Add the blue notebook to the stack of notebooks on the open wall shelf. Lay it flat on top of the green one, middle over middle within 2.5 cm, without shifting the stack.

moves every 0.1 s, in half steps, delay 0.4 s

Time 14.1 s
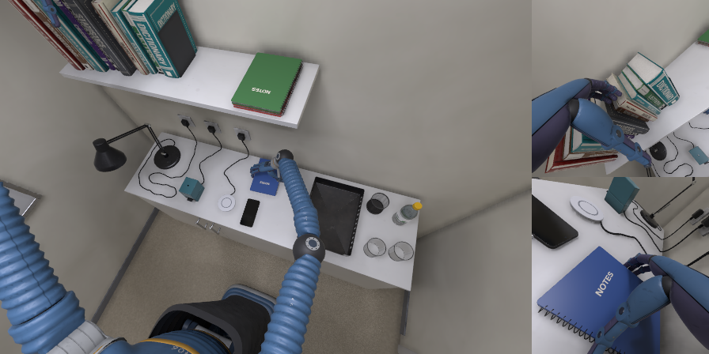C564 R471806400496599489404499528116t515452624i523625633m506628631r489625630e516721286 L380569408500600500466500406116t515527639i523389642m506389642r490388637e318598313

R566500460t500518511i499481506m500492503e553506472
R570500453501504502500t500518510i499480506m500491503e567506462
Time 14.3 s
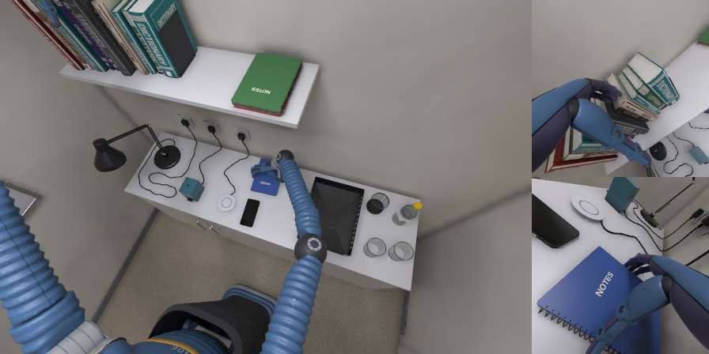C564 R473805398497599489404500529116t515457627i523624633m506625631r489625630e519721285 L380569408500600500466500406116t515527639i523389642m506389642r490388637e318598313

R570502445t500519510m500490504e574508452
R562502436501504504500e573510448
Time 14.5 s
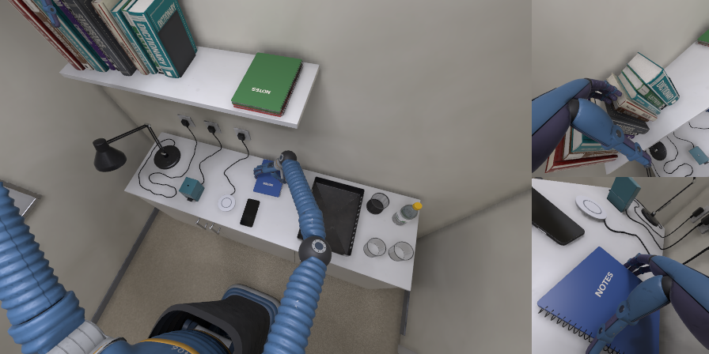C564 R478805396498599488404501529116t515458629i523623633m506624632r489624630e524721282 L380569408500600500466500406116t515527639i523389642m506389642r490388637e318598313

R547502428t500516508i500483505m500492503
R533504419499504502500t500513507i500484505m500493502r501495502
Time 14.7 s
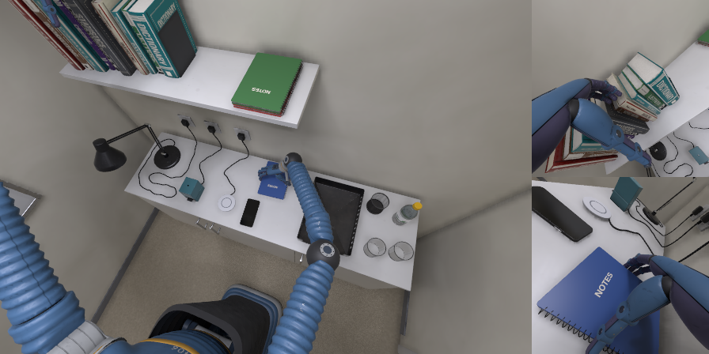C564 R485805392498599488405502530116t515458630i523622634m506624632r489623631e533721278 L380569408500600500466500406116t515527639i523389642m506389642r490388637e318598313

R517504413499506502500t501512507i500486504m500495502
R505504410t502513508r500496501e564506436
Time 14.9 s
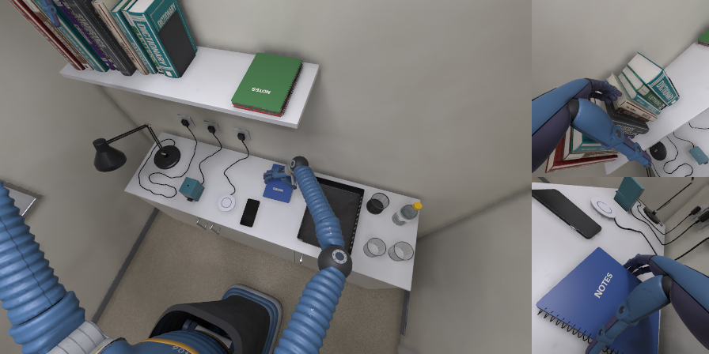C564 R492805386497599489405501531116t514458629i523622635m506623633r489623631e542721272 L381569408500600500466500406116t515527639i523389642m506389642r490388637e318598313

R495504410i499487504r500496501e557502440
R489504410499502502500e549504444
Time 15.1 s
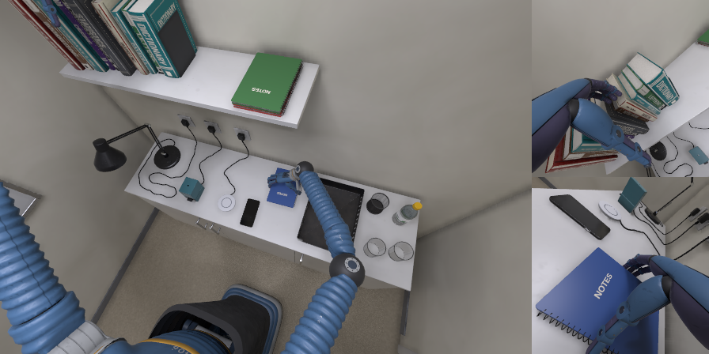C564 R495804378497599489405501532116t514457628i523620636m505622634r489622631e550721265 L381569408500600500466500406116t515527639i523389642m506389642r490388637e318598313

R481504412t502511507i500488504e542506446
R475504413t502509505i500490503m501497501e536506449
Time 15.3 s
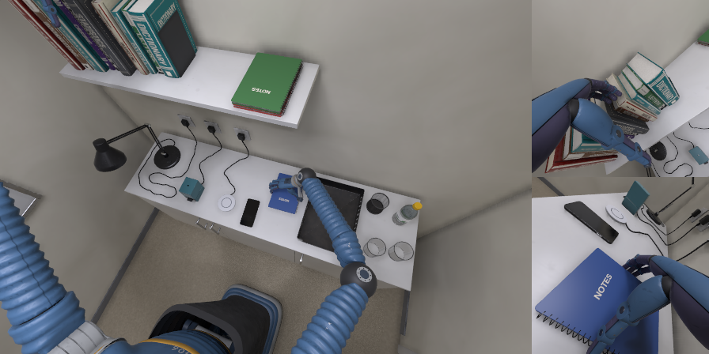C564 R496804369497599489406501534116t514457629i523620636m505622634r489621632e558721258 L381569408500600500466500406116t515527639i523389642m506389642r490388637e318598313

R473504414t502507504i500491502e531506453
R472504414t501505503i500493502m501499501r500497501e530504455
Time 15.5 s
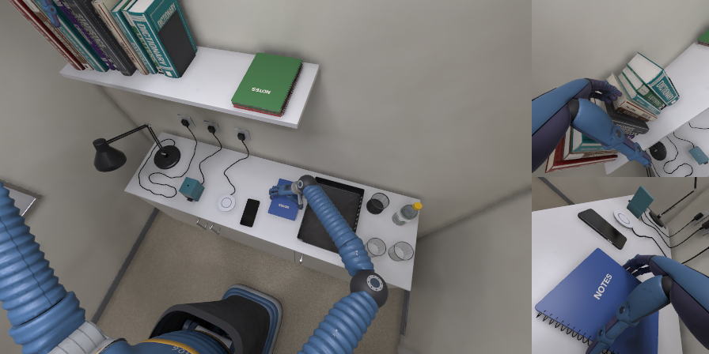C564 R495804360497599489406501534116t514457629i523620636m505622634r489621632e564720251 L381569408500600500466500406116t515527639i523389642m506389642r490388637e318598313

R470504415t501506504e526502458
R470504415t501511507i500491503m500498501e524504459
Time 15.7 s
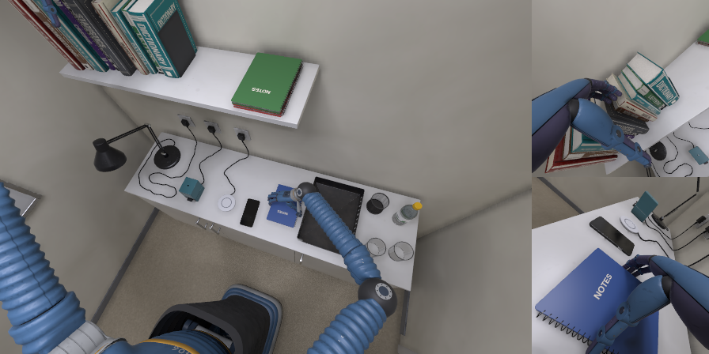C564 R492804351497599489406501535116t515456629i523620636m505621634r489621632e569720246 L381569408500600500466500406116t515527639i523389642m506389642r490388637e318598313

R472504414t501509506i500493502e523502461
R470504417t501505503i500495502m501499501e521502463
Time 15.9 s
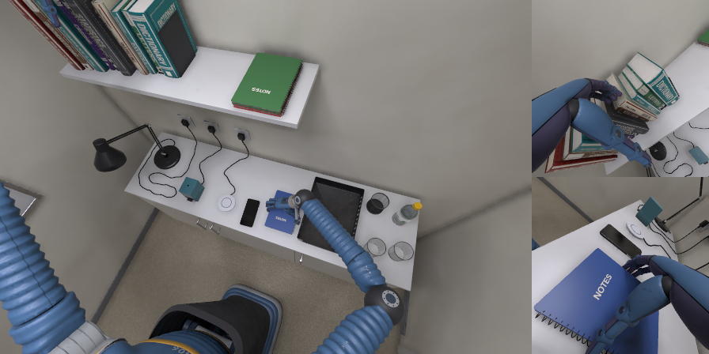C564 R490804343497599489406501535116t515456628i523619636m506621634r489620632e572719241 L381569408500600500466500406116t515527639i523389642m506389642r490388637e318598313

R474504424t501501501i500498501m501501501r500498501e516504467
R477504434t501502501e513506472
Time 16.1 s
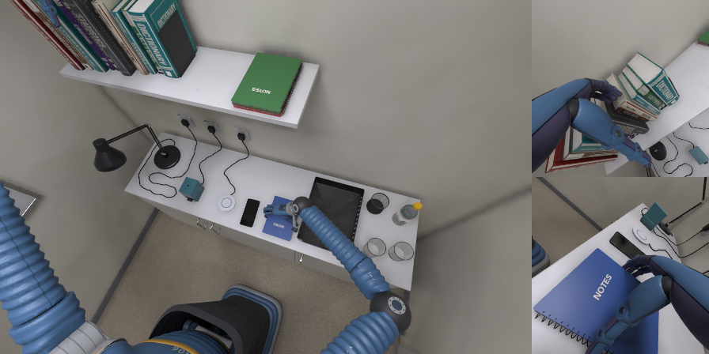C564 R487804334497599489406501535116t515456628i523619636m505622634r489620632e575719236 L381569408500600500466500406116t515527639i523389642m506389642r490388637e318598313

R483504449e508504481
R487504464m500498501
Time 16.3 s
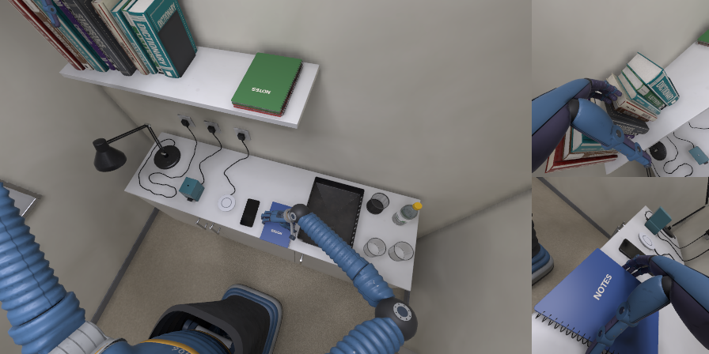C564 R483804324497599489406501535116t515455628i523620636m505622634r489621632e578718232 L381569408500600500466500406116t515527639i523389642m506389642r490388637e318598313

R493504479
Rt501504503
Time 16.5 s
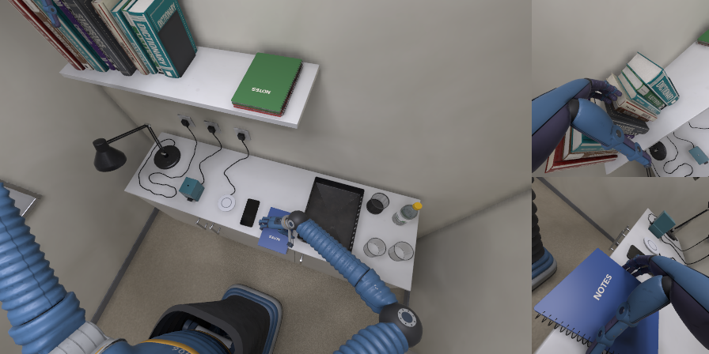C564 R481804320496599489406500535116t515455627i523620637m506623635r489620632e580718229 L381568408500600500466500406116t515527639i523389642m506389642r490388637e318598313

hold
Rm501498501
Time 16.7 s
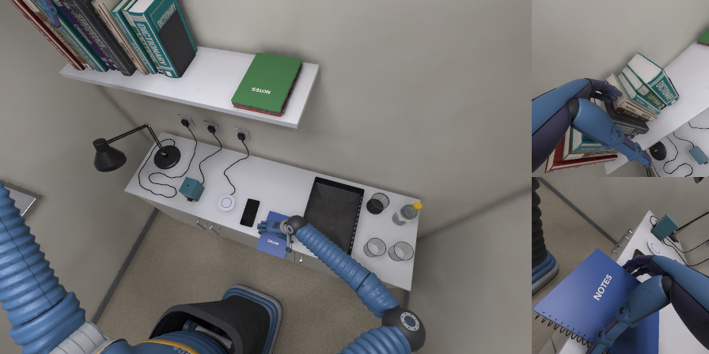C564 R480805316496599489406500535116t515454627i523620637m505624635r489620633e581718227 L381569408500600500466500406116t515527639i523389642m506389642r490388637e318598313

Rt501503502i500499500
R498500494t500501500m500499500r500499500
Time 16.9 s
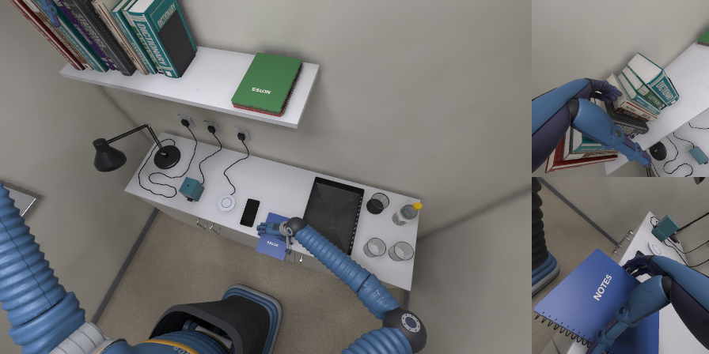C564 R480805316496599489406500535116t515455627i523620637m505623634r489620633e581718227 L381569408500600500466500406116t515527639i523389642m506389642r490388637e318598313

R498498494t500499500i500501500m500501500r500501500
R499496496t500499499i500501499m500501499r500501499
R499492498t500499499i500501499m500502499r500502499
R499488498t500498498i500501499r500502499
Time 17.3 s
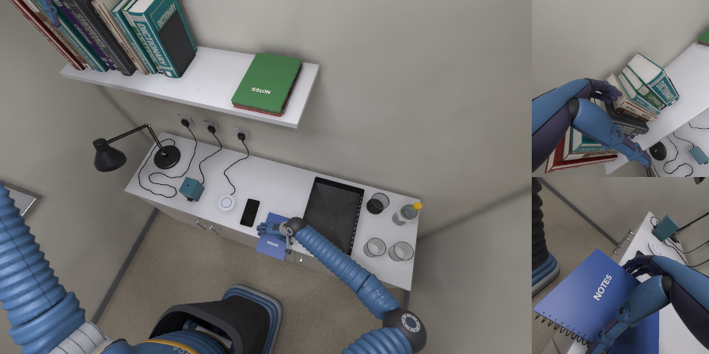C564 R479804315496599489406500535116t515454626i522620636m505623634r489620632e581718227 L381569408500600500466500406116t515527639i523389642m506389642r490388637e318598313

R499482498t500497496i500504497m500505496r500504497
R499472498t501498496i500510492m501508493r500508493
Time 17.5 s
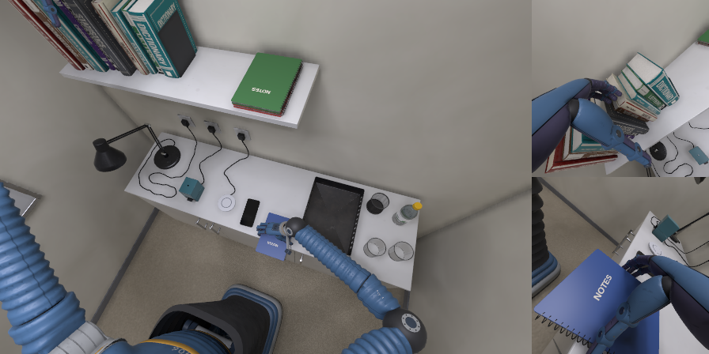C564 R479804315496599488406500535116t514454627i522621636m505624634r489621632e581718227 L381569408500600500466500406116t515527639i523389642m506389642r490388637e318598313

R499464496t501498497i500510492r501508493
R497462490t501500500i500507495r501508494
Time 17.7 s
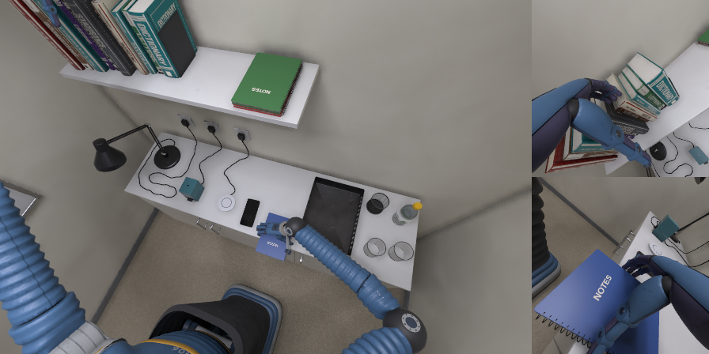C564 R479804315496599488406500534116t514453625i523621635m505625633r489622631e581718227 L381569408500600500466500406116t515527639i523389642m506389642r490388637e318598313

R497470488
R498482492t500500501
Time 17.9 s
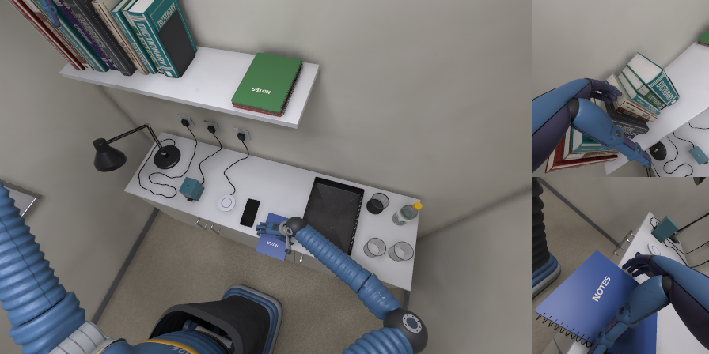C564 R479801315496599488406500535116t514451622i523625632m505629630r489626628e582717227 L381569408500600500466500406116t515527639i523389642m506389642r490388637e318598313

hold
hold
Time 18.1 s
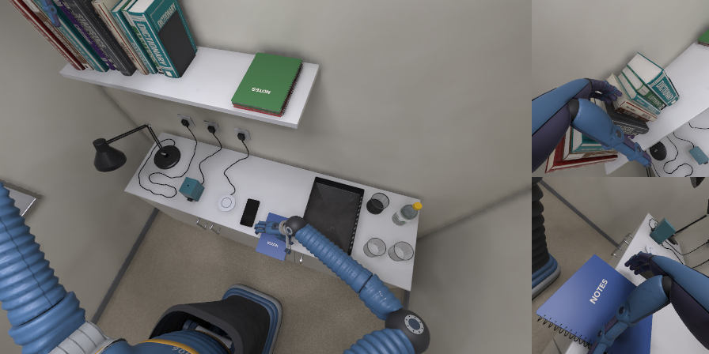C564 R479796314496599488406500534116t515451622i523632627m506633627r490632623e582715226 L381569408500600500466500406116t515527639i523389642m506389642r490388637e318598313

hold
hold
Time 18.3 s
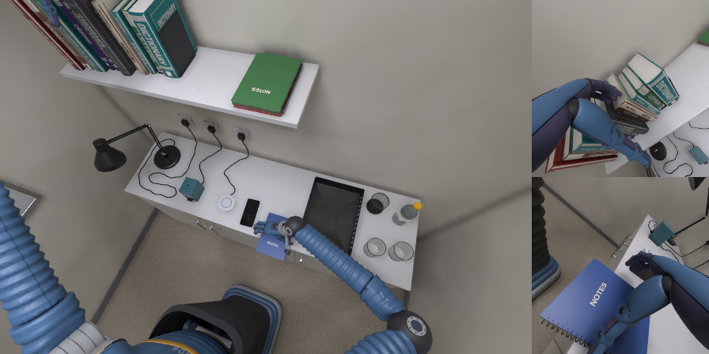C564 R479795314496599488406500534116t515451623i523632627m506633627r490633623e583714226 L381569408500600500466500406116t515527639i523389642m506389642r490388637e318598313

hold
hold
R499498498
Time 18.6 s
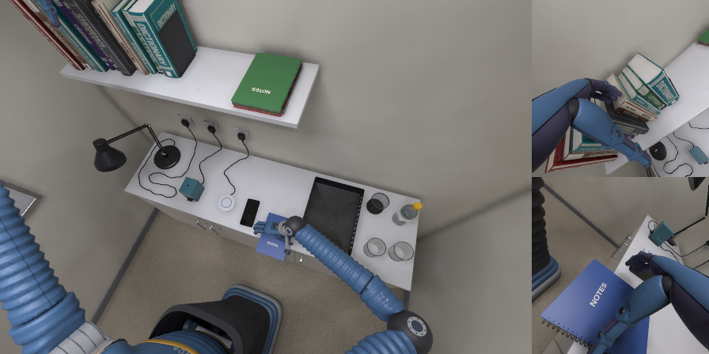C564 R479795314496599488406500534116t515451623i523632627m506633627r490634622e583714226 L381569408500600500466500406116t515527639i523389642m506389642r490388637e318598313

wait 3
Rt500501501i500499501m500500501
Rt500506505i501493506m500496504r499484505
Rt500513510i501485511m500488509r498438503
Rt500517512i501482512m500483512r500407472
Rt500514509i500486509m500483511r502423448
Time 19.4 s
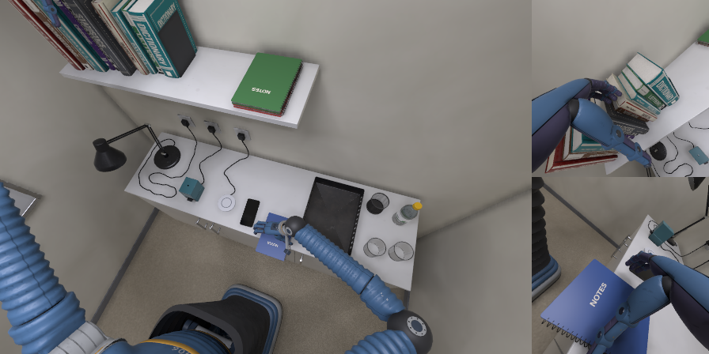C564 R479796314496599488406500534116t515451624i523632627m506633627r490634622e583715226 L381569408500600500466500406116t515527639i523389642m506389642r490388637e318598313

Rt500509505r503464448
Rr502492473
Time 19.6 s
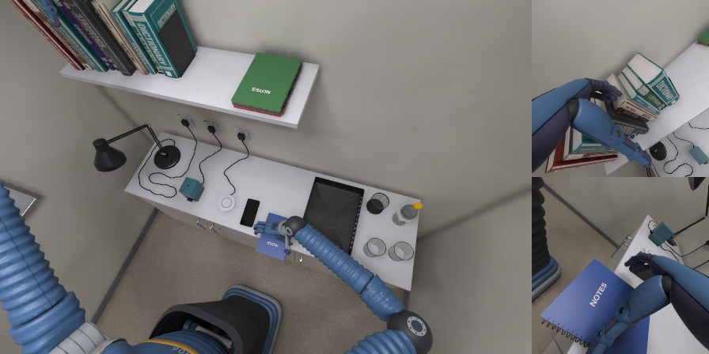C564 R479796314496599488406500534116t515457629i523625633m506628631r488608629e583715226 L381569408500600500466500406116t515527639i523389642m506389642r490388637e318598313

Rt500502501
hold
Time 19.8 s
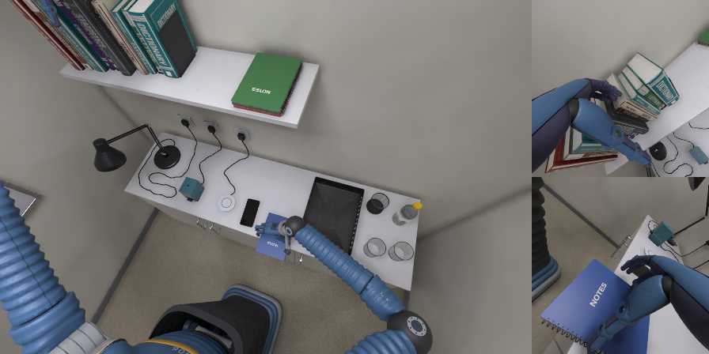C564 R479796314496599488406500534116t515470637i524613641m506614641r490535587e583715226 L381569408500600500466500406116t515527639i523389642m506389642r490388637e318598313

Rt499506502i500499500m501499500
R500494494503496497500t499517503i500495500m501495500
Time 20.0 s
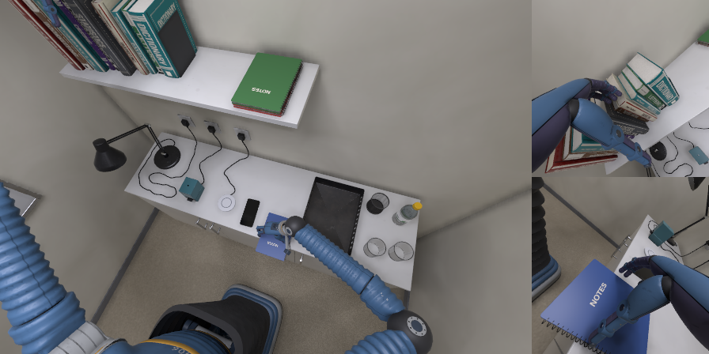C564 R479796314496599488406500534116t516472638i523611642m506611642r491532572e583715226 L381569408500600500466500406116t515527639i523389642m506389642r490388637e318598313

R501490489507490494500t500517503i500492500m500492500
R503486481512484489500t500516502i500490500m500490500e505482503
R503484472515476486500t500512501i500490500m500490500e506480500
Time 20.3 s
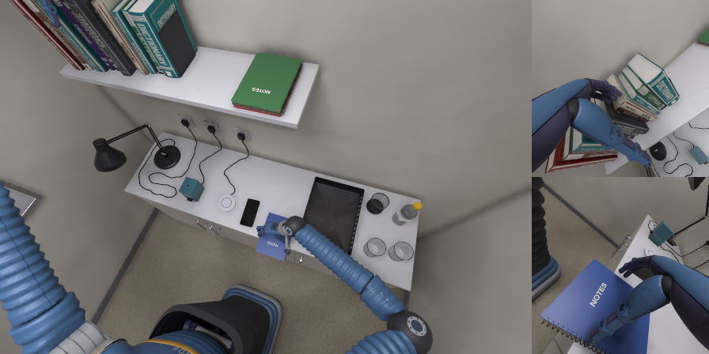C564 R479796314496599488406500534116t516473638i523611642m506611642r491532571e583715226 L381569408500600500466500406116t515527639i523389642m506389642r490388637e318598313

R504482468514472484500t500511501i500489500m500489500e508480498
R505482466516472483500i500489500m500489500e507480496
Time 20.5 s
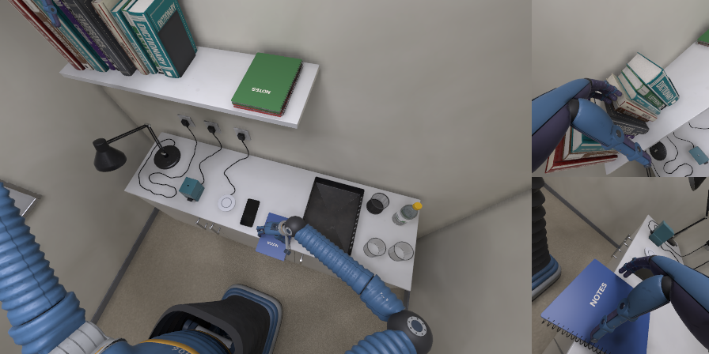C564 R479795313498599490405501532110t515483641i523608642m507608642r491532571e583714226 L381569408500600500466500406116t515527639i523389642m506389642r490388637e318598313

R506482467516470483500t500500498i500489500m500489500
R505484466516470483500i500490500m500490500
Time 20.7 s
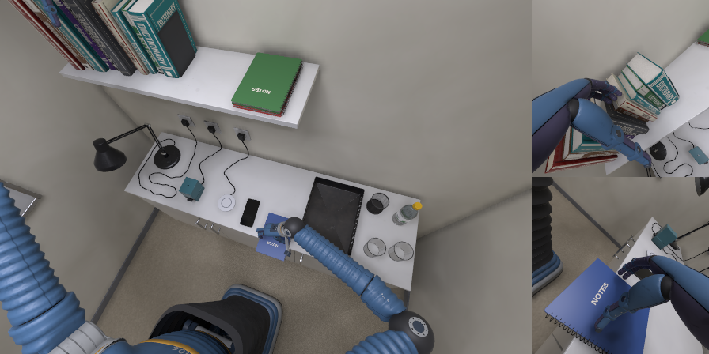C564 R480794311504600496403505523090t515495645i523599642m506600642r491532571e584711225 L381569408500600500466500406116t515527639i523389642m506389642r490388637e318598313

R506484467516470481500t500497497i500490500m500490500
R508486467518472481500t500503498i500490500m500489500
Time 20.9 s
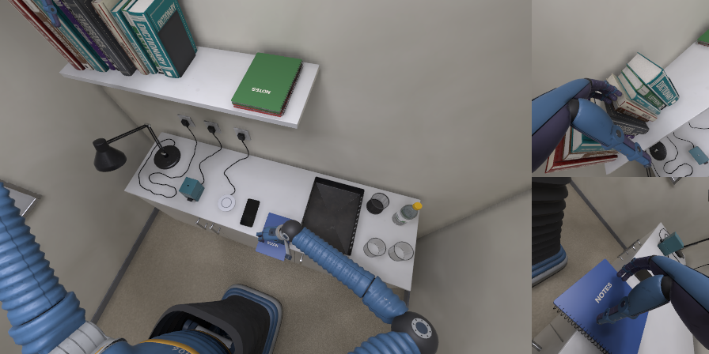C564 R481792308509600501402509516078t515501644i523594642m506594642r491532571e585709225 L381569408500600500466500406116t515527639i523389642m506389642r490388637e318598313

R506486467518472483500t500505500i500489500m500489500
R506488467516470483500t500509501i500489500m500489500
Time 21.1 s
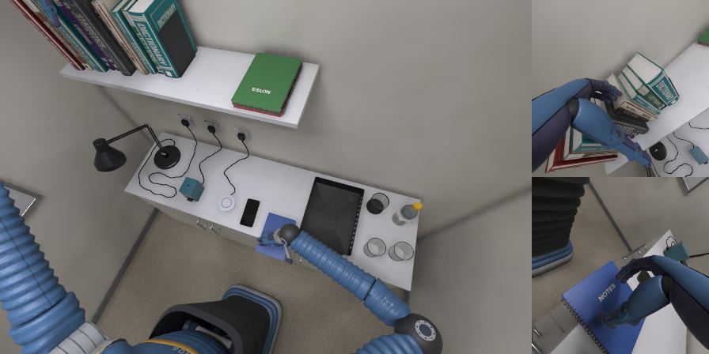C564 R482791305515599509401514505075t515497646i523587642m506587642r491532571e586707224 L381569408500600500466500406116t515527639i523389642m506389642r490388637e318598313

R508490467516470481500t500510501i500495500m500495500
R508490467516470481500t500511501i500495500m500495500
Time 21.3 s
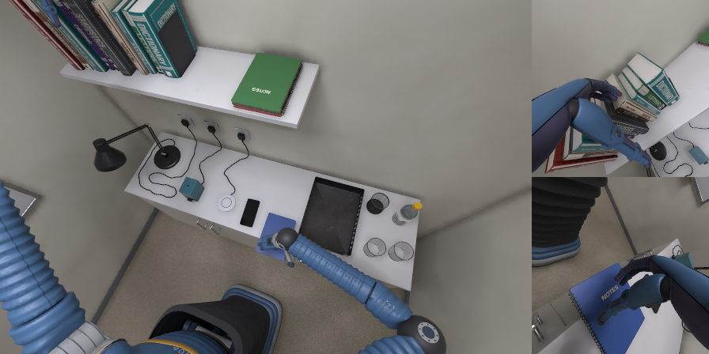C564 R483789302521596519403523494066t515498643i523579642m506579642r491532571e587705223 L381569408500600500466500406116t515527639i523389642m506389642r490388637e318598313

R506492467516470483500t500507501i500499500m500499500
R506494467516472483500t500505501i500495499m500495499r500500499e508488490
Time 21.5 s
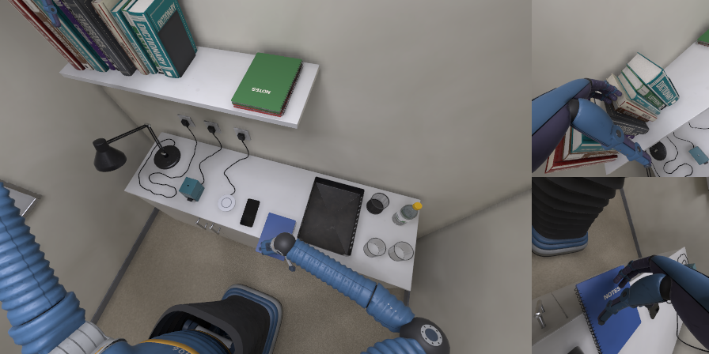C564 R484788299524593528406529485054t515503643i523571642m506572642r491532571e588704221 L381569408500600500466500406116t515527639i523389642m506389642r490388637e318598313

R508496469518472483500t500501500i500499500m500499500
R508498469518472481500t500503500i500499500m500499500
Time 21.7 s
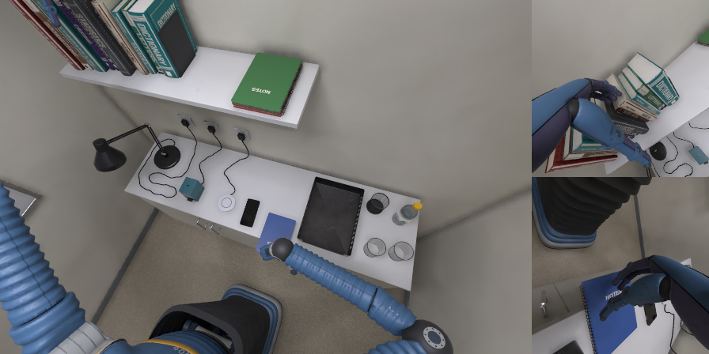C564 R485787297527590535409535478046t515508644i523569642m506569642r491532571e589702220 L381569408500600500466500406116t515527639i523389642m506389642r490388637e318598313

R508500469516470481500t500509501i500496499m500497499r500500499
R509500471516470483500t500500499i501500500m500500501r500500501
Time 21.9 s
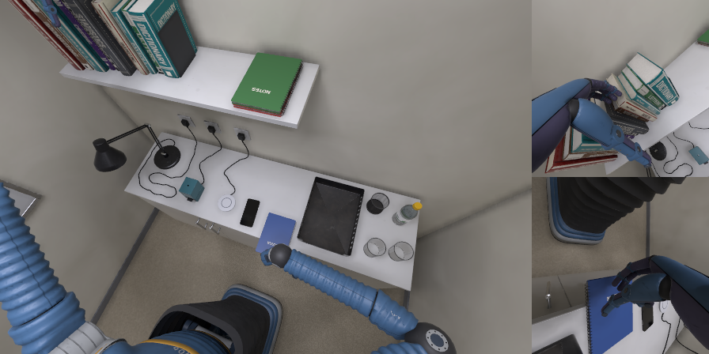C564 R486786293528585545416544469038t515514645i523567642m506567642r491532571e590701218 L381569408500600500466500406116t515527639i523389642m506389642r490388637e318598313

R509502471516472483500t500499499i500501500m500501500r500500501
R509506471518472483500
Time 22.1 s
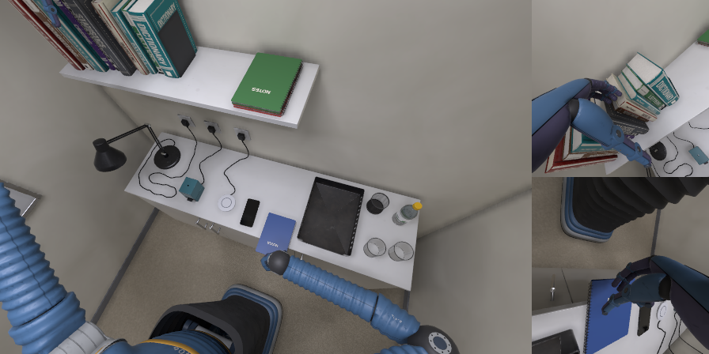C564 R486786291528581552421550465037t515514645i523566642m506566642r491532570e591701216 L381569408500600500466500406116t515527639i523389642m506389642r490388637e318598313

R508510473518470481500
R509512473516470481500t500499500
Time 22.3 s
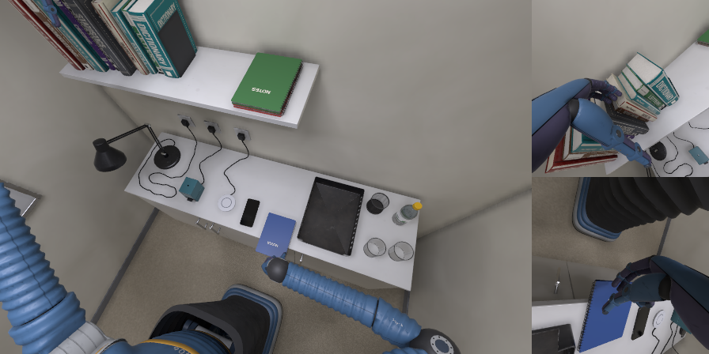C564 R487786289527575560429557460030t515519645i523564641m506564641r491532570e592700214 L381569408500600500466500406116t515527639i523389642m506389642r490388637e318598313

R508516475516470483500
R509522477518472483500
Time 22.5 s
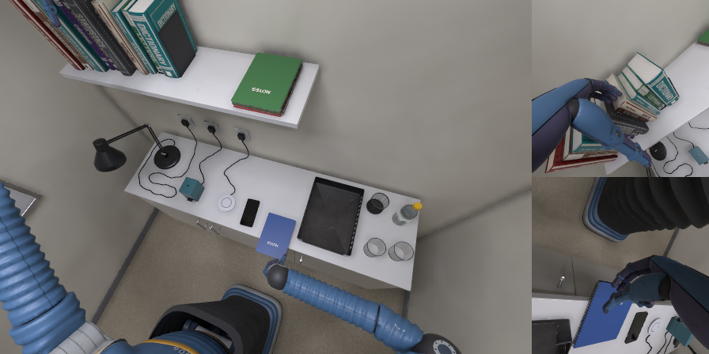C564 R488786286525570567437564457033t515517644i524566642m506566642r491532571e592701211 L381569408500600500466500406116t515527639i523389642m506389642r490388637e318598313

R509526477518472483500
R509528479516470481500
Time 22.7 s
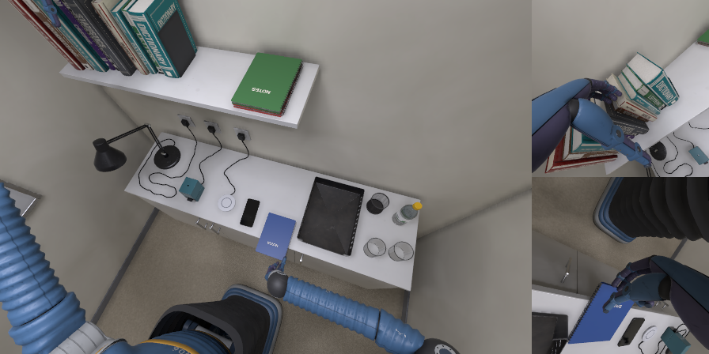C564 R489787284521563574447571455033t515518644i523566642m506566642r491532571e593701208 L381569408500600500466500406116t515527639i523389642m506389642r490388637e318598313

R507532480516470481500e502508483
R508534481518470483500
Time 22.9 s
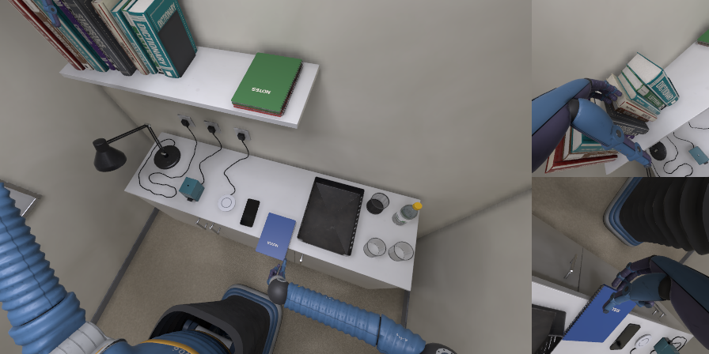C564 R490789282517557580456577454034t515517644i523566642m506566642r491532571e594703205 L381569408500600500466500406116t515527639i523389642m506389642r490388637e318598313

R507532488518472483500
R507532494516472483500
